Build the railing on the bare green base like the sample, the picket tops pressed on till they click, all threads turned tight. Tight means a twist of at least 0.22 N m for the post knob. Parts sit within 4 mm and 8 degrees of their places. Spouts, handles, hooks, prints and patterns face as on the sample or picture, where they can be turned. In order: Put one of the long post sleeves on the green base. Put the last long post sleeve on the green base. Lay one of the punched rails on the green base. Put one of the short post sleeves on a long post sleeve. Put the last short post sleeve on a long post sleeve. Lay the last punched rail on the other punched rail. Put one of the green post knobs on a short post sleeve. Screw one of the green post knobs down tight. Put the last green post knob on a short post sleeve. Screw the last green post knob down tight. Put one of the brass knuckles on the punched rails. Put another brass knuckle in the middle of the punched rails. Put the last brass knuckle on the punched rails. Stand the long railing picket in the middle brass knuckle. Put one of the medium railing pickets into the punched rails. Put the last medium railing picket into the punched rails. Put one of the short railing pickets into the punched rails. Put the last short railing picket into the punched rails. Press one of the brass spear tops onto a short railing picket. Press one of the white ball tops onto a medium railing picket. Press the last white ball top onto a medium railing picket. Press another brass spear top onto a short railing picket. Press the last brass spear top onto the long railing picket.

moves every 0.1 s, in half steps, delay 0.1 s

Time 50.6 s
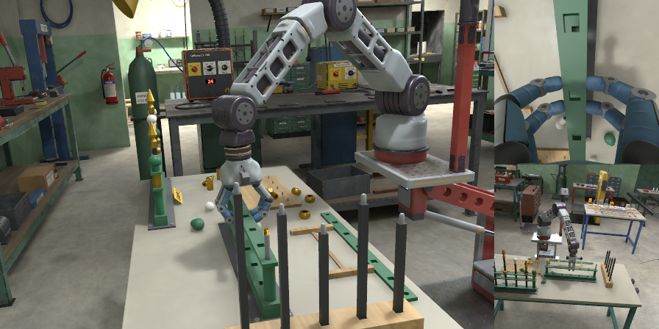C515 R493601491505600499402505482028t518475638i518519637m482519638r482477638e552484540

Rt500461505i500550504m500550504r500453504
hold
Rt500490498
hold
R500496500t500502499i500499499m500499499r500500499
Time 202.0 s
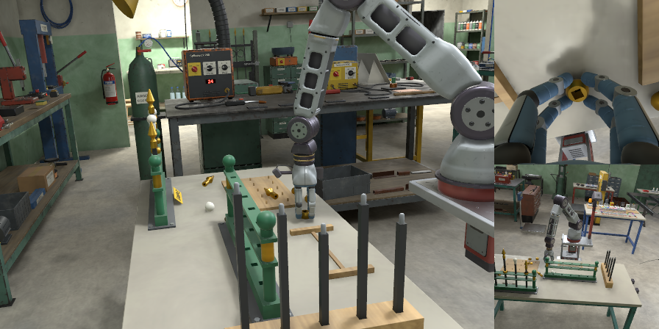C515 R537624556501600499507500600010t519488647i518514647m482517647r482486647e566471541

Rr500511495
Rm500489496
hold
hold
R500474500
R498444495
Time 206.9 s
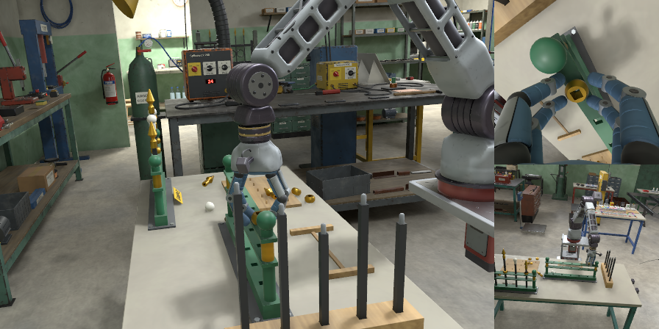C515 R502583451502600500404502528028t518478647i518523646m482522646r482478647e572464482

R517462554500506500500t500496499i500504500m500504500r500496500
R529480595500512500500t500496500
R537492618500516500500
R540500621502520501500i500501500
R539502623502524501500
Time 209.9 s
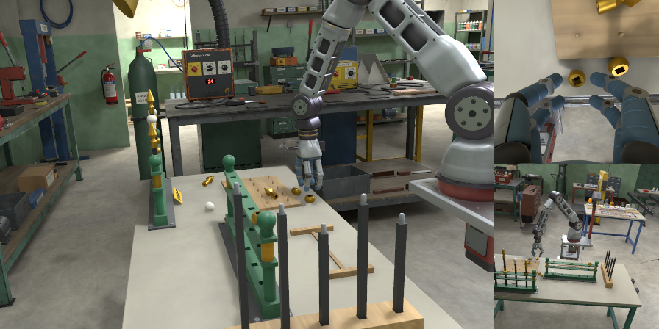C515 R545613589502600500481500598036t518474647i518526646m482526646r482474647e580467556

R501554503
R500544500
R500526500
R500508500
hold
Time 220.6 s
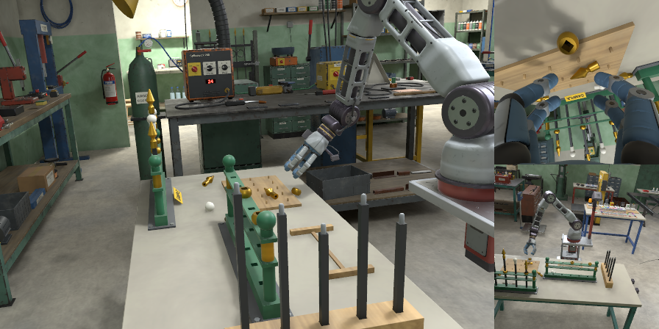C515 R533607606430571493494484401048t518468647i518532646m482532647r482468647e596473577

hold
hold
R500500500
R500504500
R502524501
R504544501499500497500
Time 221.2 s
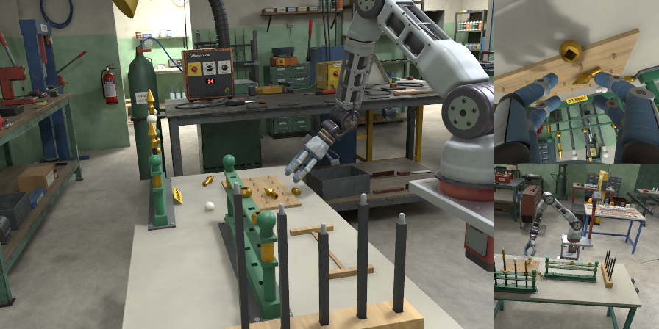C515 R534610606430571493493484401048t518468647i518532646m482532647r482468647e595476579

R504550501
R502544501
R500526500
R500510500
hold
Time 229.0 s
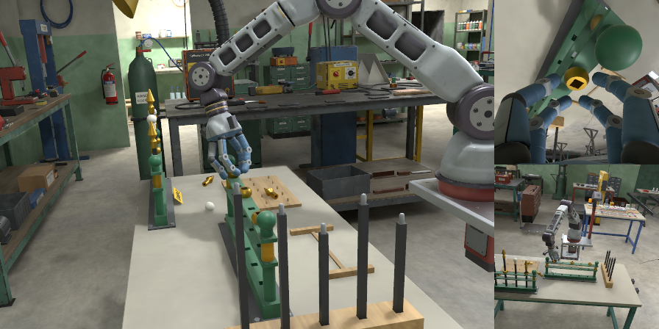C515 R489581527527594477570498571045t518469647i518531646m482513647r482482647e555477525

Rt500501500i500499500m500513500
R500498500t500502500
R501480496t500503500i500497500
R500456489500498500500t500503500i500497500m500501500
R503446454501494503500i500497500
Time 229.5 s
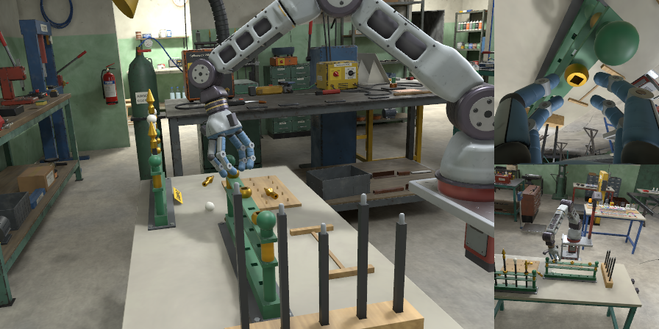C515 R490578527527594477570498571044t518470647i518531646m482528647r482472647e556476525

R507450408500488506500i500499500m500499500r500501500
R510456379501482509500t500503500i500497500m500495500r500505500
R509462374500478511500t500505500i500496500
R510464373499474513500i500496500m500495500r500505500
R512464373499470513500t500504500i500496500m500497500
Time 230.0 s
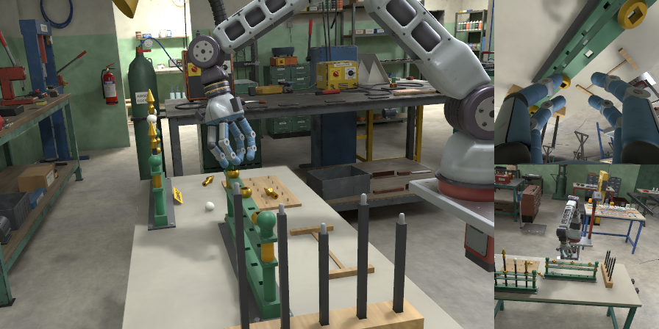C515 R491566500523596481558502581035t518475647i518527646m482524647r482476647e563467512

R511464371500468515500i500496500
R511464371500466515500t500504499i500495499m500494498r500506498
R511462371503464514500t501500500i500500501m500499500r500501500
R510464373503464514500i500499500
R510462373503464514500t500499501m500502501r500498501
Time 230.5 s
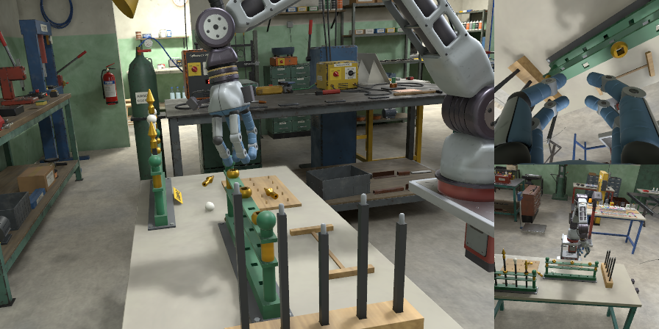C515 R493556465515598489529506595027t518479646i518522646m482520646r482480646e571462495

R510464373503464514500i500499500
R509464370504466512500
R508464372504468510500
R510464373505470509500
R510464373503474508500
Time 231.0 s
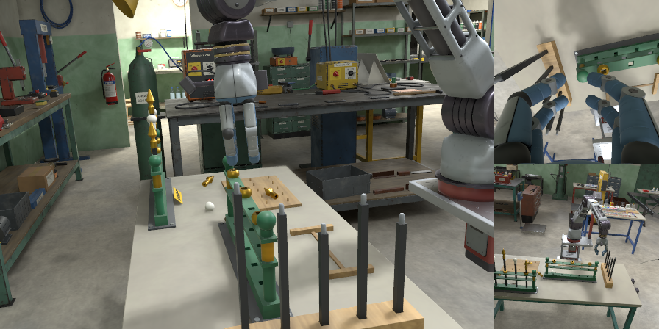C515 R495546430505600497497503600027t518478647i518522647m482521647r482479647e575464478

R509468376504478506500
R509474387502484505500
R505500422501490503500
R502526464
R498530488
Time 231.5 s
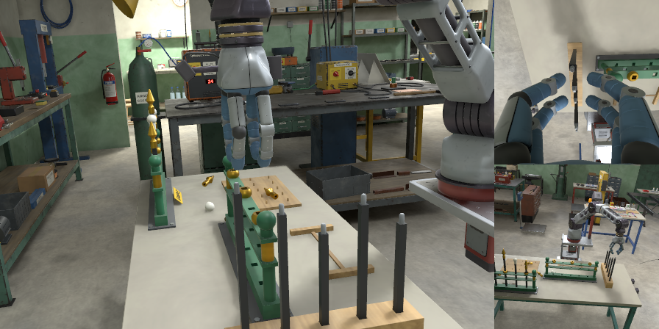C515 R497542403501600501481500598027t518478647i518522647m482521647r482479647e573474461

R501512498
hold
hold
R500516500500498500500
R500530500
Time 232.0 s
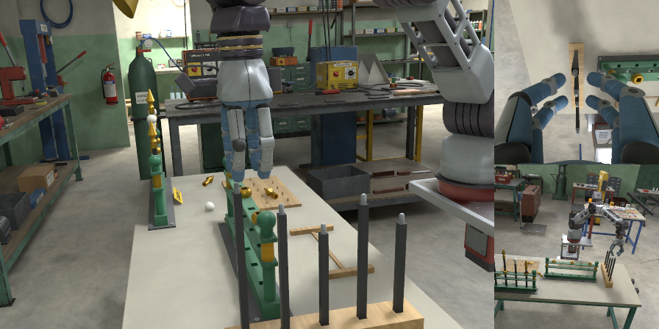C515 R497545403501600500481500598027t518478647i518522647m482521647r482479647e572475460

R500538500
R500536500
R500536500500498500500
R500528500
R500516500
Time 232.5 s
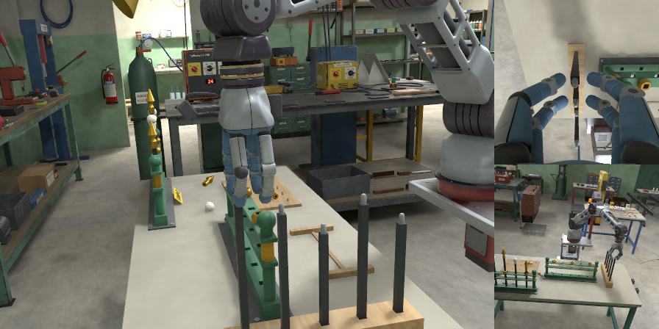C515 R497554403501600500479500598027t518478647i518522647m482521647r482479647e572476460

R500506500
hold
Rt500503500i500498500m500498500r500502500
Rt500506500i500495500m500495500r500505500
hold
Rt500506500i500495500m500495500r500505500
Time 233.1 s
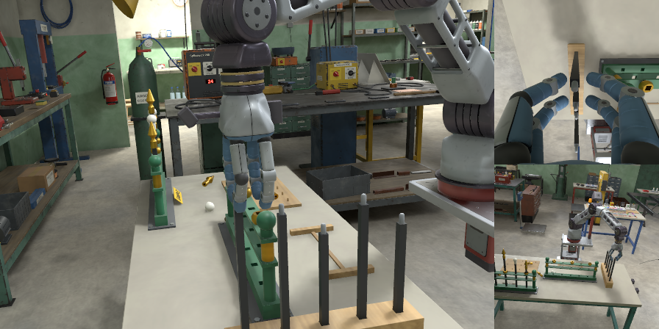C515 R497556403501600500479500598023t518481647i518520647m482519647r482481647e571477460

Rt500506500i500495500m500495500r500505500
Rt500506500i500495500m500495500r500505500
Rt500506500i500495500m500495500r500505500
Rt500501500i500499500m500495500r500505500
Rt500500499m500495500r500505500
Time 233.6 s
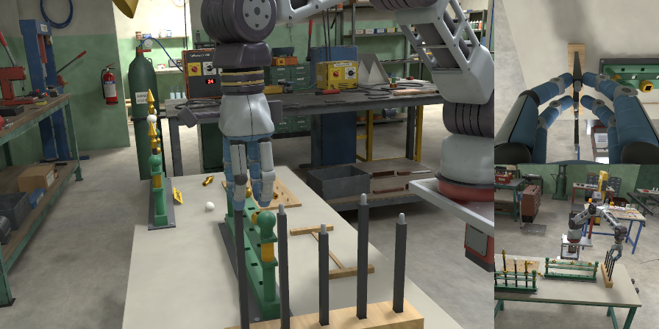C515 R497556403501600500479500598009t518489647i518514647m482512647r482488647e571476460

Rm500495500r500505500
Rm500495500r500505500
Rt500510496i500488495m500490495r500510495
Rt500524488i500468482m500471481r500529481
Rt500535477i500454465m500458463r500543463
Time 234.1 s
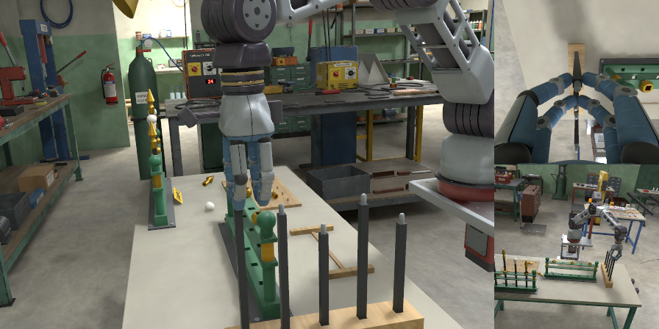C515 R497556403501600500479500598009t518489647i518514647m482506647r482494647e571477460

Rt500536474i500451460m500456459r500544459
Rm500456460r500544460
Rm500457461
Rt500534476
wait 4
R500496500
hold
hold
hold
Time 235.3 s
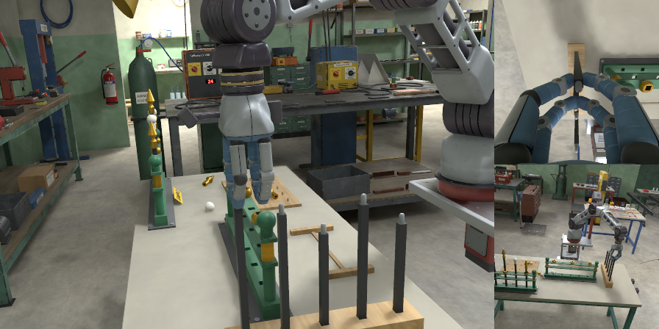C515 R497556403502600500479500598004t518492646i518513646m482504644r482496645e571477460

R500478500
R500456500
R500430500
R501414503
R501398513
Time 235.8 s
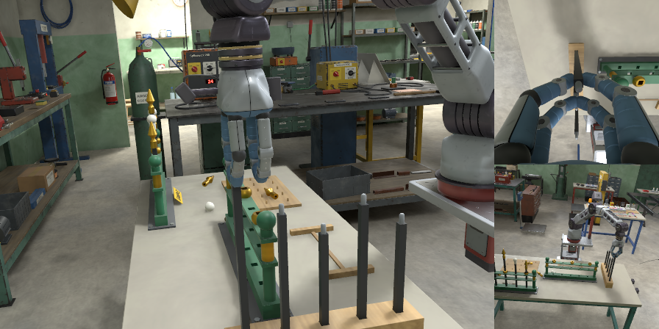C515 R497545403502600500479500598004t518492646i518513646m482504644r482496645e572476460

R501392524
R501396535
R500404543
R500412560
R501422574500502500500
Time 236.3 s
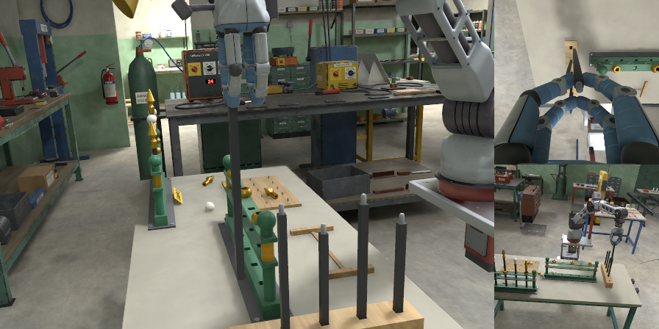C515 R497518411501600500479500598004t518492645i518513646m482504644r482496645e573471464

R501436589
R502450598
R501462606
R501472610
R501484615
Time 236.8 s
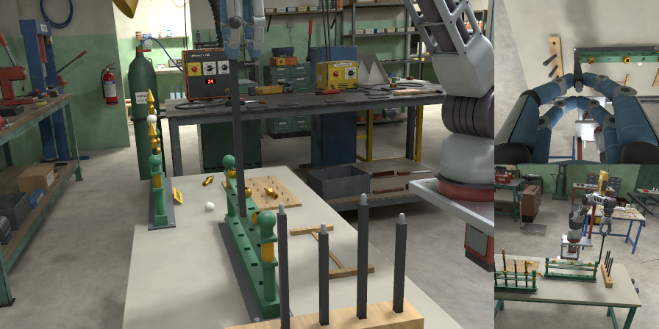C515 R497504437502600500480501598004t518492646i518513646m482504644r482496645e579461479

R502492619
R499498620
R499498620502502501500
R501498615
R501498606t501534476i499450459
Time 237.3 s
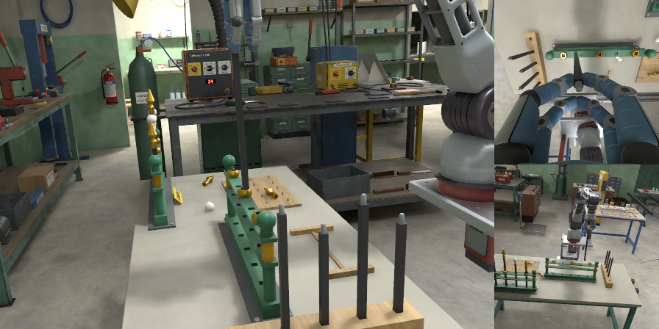C515 R498503469501600500481501598004t518492645i518513646m482504644r482496645e588452494

R500498586
R500498569
R502500555
R500506543
R498518525
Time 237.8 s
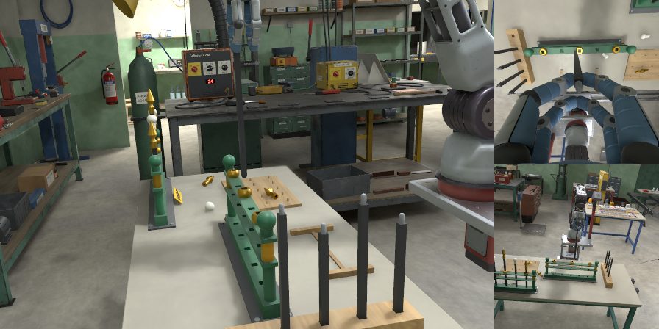C515 R498503490501600500481501598004t519492646i518513646m482504644r482496645e592449503

R500528511
R501520503
hold
hold
hold
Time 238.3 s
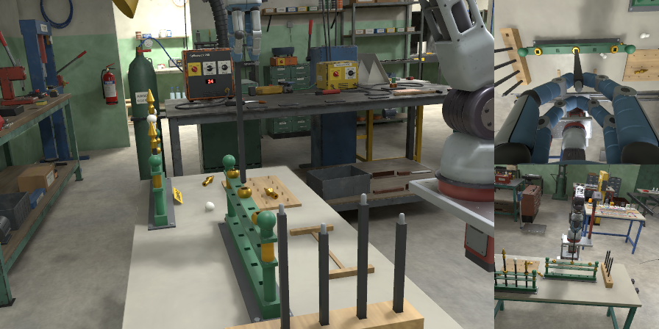C515 R498508492502600500481500598004t519492646i518513646m482504644r482496645e592448504

hold
R499502497
R499506497
R501508498
R502506501
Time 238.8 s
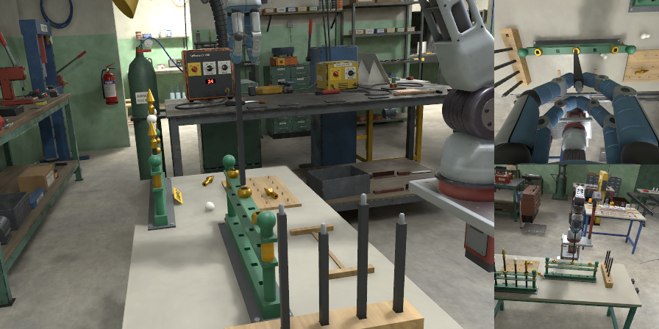C515 R498509492501600500481500598004t519492646i518513646m482504644r482496645e592448504

R500506500
R500506500
R501508498
R500508500
R500508500
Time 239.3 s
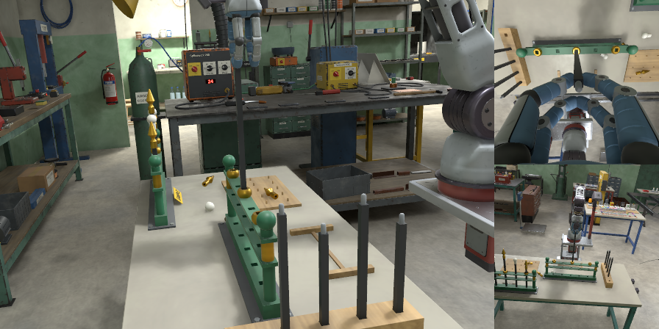C515 R498511492502600500481500598004t519492646i518513646m482504644r482496645e592448504

R500508500
hold
R500500500
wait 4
R501502498
R501506496502498501500
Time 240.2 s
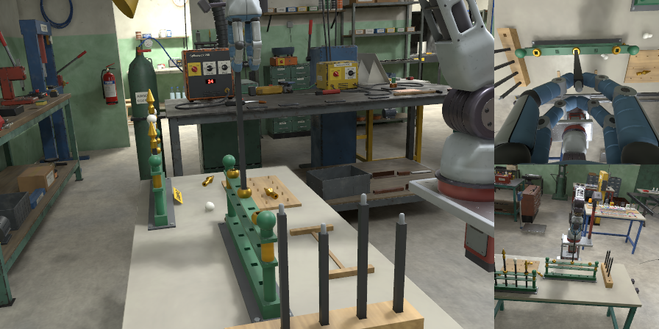C515 R498513492502600500481500598004t519492646i518513646m482504644r482496645e592448504

R501508496
R501508498501498503500
R500510500
R500508500
R500508500
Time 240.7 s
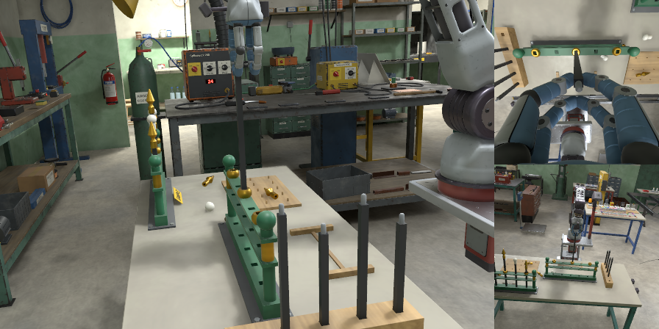C515 R498515491501600501480499598004t519492646i518513646m482504644r482496645e593448503

R500508500t500533477
R500506500
hold
hold
hold
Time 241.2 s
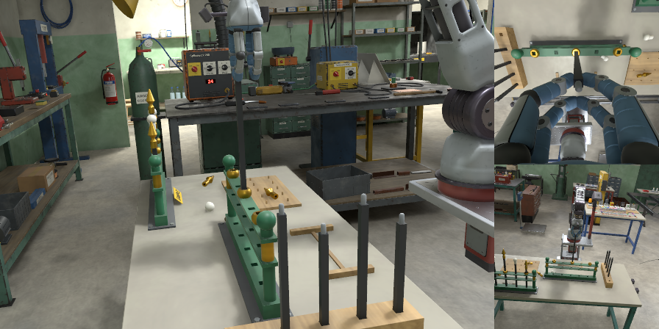C515 R498518491501600501480499598004t519492646i518513646m482504644r482496645e593448503

R500520500
R500544500
R500558500
R500560500
R500564500
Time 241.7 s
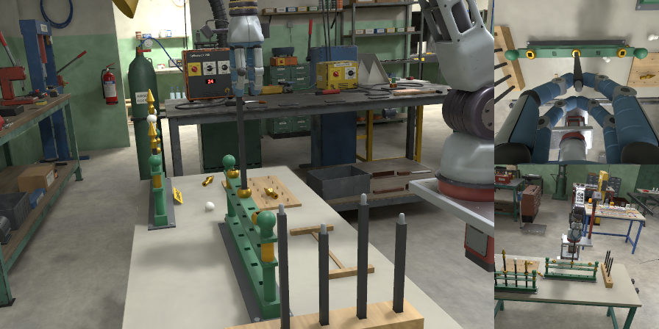C515 R498527491501600501480499598004t519492646i518513646m482504644r482496645e592448503

R500564500
R500560500
R500554500
R501544498
R501534498
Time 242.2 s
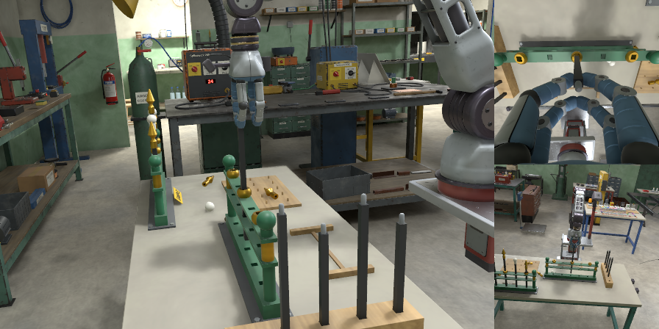C515 R498544491501600501480499598004t519492646i518513646m482504644r482496645e588450503

R500516500
hold
Rt499533477i501451458
R500498500
hold
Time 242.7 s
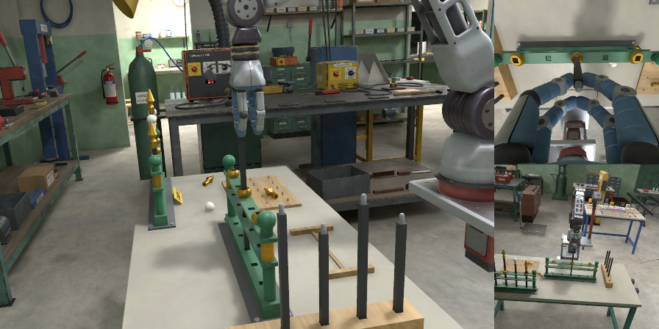C515 R498548491501600501480499598004t518492646i518513646m482504644r482496645e587451502

hold
hold
hold
R500500500
hold
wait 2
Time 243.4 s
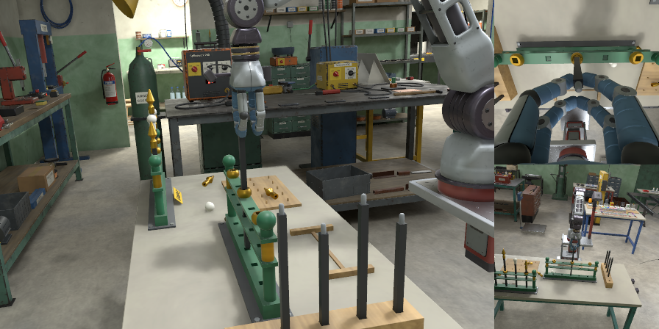C515 R498548491501600501480499598004t517492646i518513646m482504644r482496645e587451502

R500500500
R502504501
R502508501
R500510500
R500510500
R500510500
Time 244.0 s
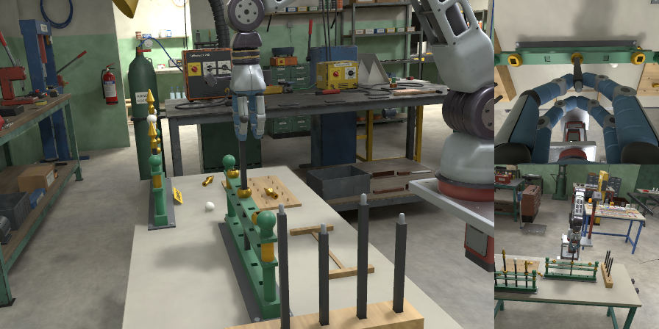C515 R498550491501600501480499598004t517492646i518513646m482504644r482496645e586451502

R500510500
R500510500
R500508500
R500508500
R500510500
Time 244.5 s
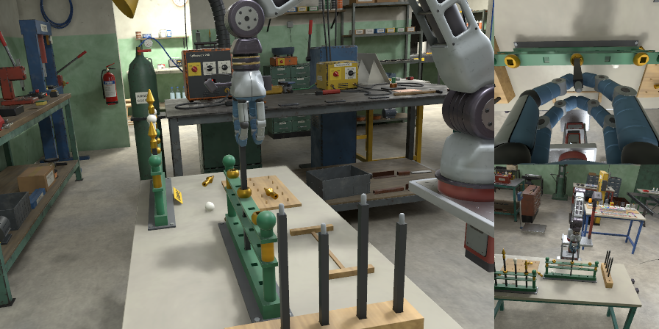C515 R498553491501600501480499598004t517492646i518513646m482504644r482496645e585452502

R500510500
R500508500
hold
R500498500
hold
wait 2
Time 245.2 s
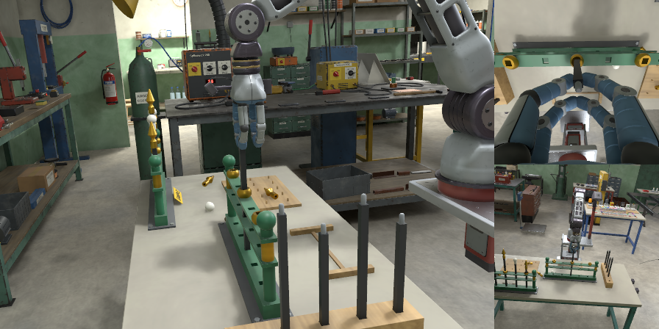C515 R498555491500600501480499598004t517492646i518513646m482504644r482496645e585452502

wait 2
R500500500t501526484i500459471m500464473r500536473
Rt500509496i500484493m500486493r500514493
Rt500499500i500500501m500499500r500501500
Ri500501500m500501500r500499500
hold
R500502500501500498500t500500499i500500499m500500499r500500499
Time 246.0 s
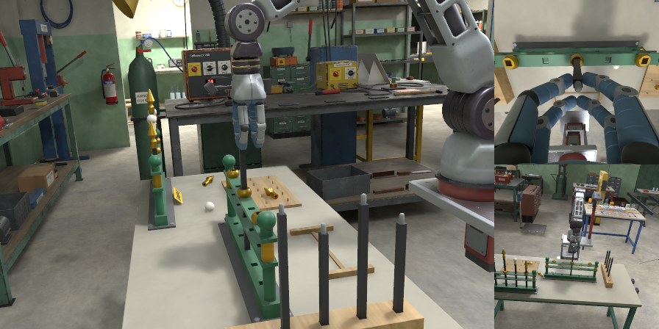C515 R498555491500600501480499598009t517489646i518515647m482507646r482493646e585452502

Rt500498499i500502499m500502499r500499499
Rt500493500i500506500m500508500r500492500
Rt501488500i500511500m500512501r500488501
Rt501492501i500508501m500511502r500488502
Ri500503500m500508501r500492501
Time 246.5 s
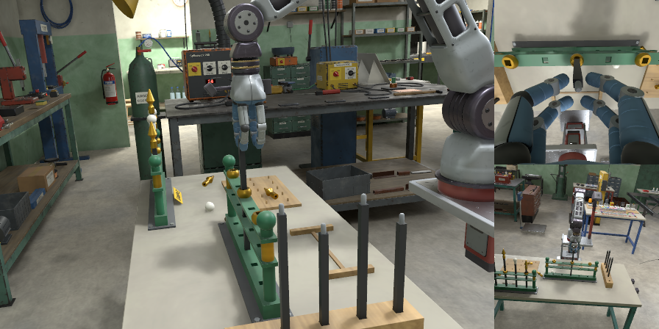C515 R498555491501600501480499598025t518481646i518522646m482515646r482485646e584452502

Ri500499500
R500496500i500497500
R500474500
R503454493500498500500m500501500r500499500
R507450460502488501500
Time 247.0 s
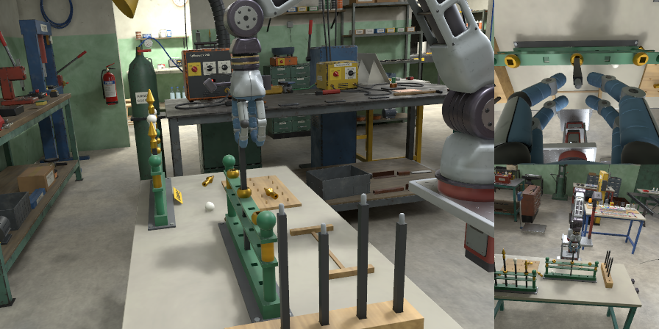C515 R498551491501600501479499598026t518479646i518522646m482521646r482479647e585452502

R510460422502472501500
R513478393504454500500i500499500
R516498379505440498500i500487498
R515506383508434497500i500496499
R513506393508432497500
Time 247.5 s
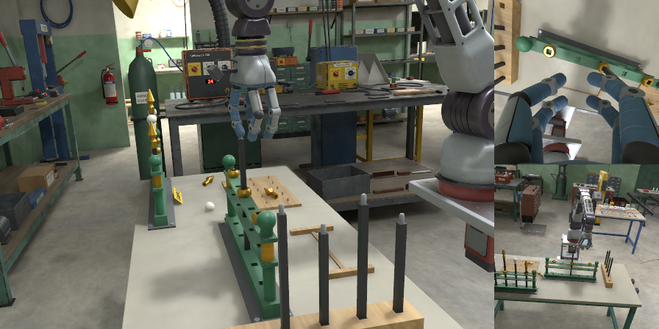C515 R501544467500600506444495583026t518479646i518522647m482521646r482479647e588451494

R511506397506430496500
R512504399506430496500
R512506399507430494500i500501500
R513506398507430492500
R513506391507432492500
